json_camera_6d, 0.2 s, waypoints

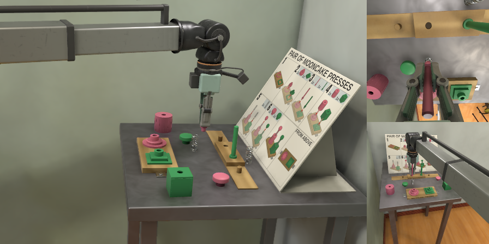R 56 -6 1295, -7 94 34, 15 35 -93, 10. Camera 512, 7 -94 -33
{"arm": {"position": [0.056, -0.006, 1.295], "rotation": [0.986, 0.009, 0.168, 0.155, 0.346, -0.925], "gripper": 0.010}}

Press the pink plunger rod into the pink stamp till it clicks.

{"arm": {"position": [-0.007, -0.008, 1.286], "rotation": [0.986, 0.013, 0.169, 0.154, 0.346, -0.926], "gripper": 0.000}}
